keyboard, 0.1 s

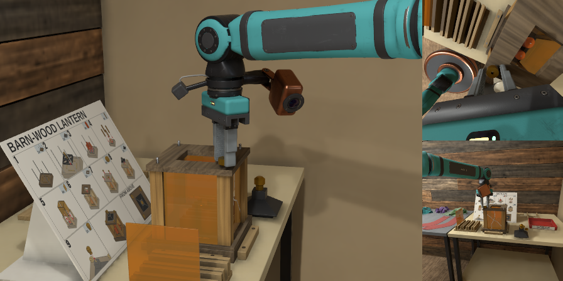R 21 310 1103, 0 100 1, -42 -1 91, 33. Camera 518, 0 24 97, 100 2 0

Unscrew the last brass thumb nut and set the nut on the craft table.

> a1 e10
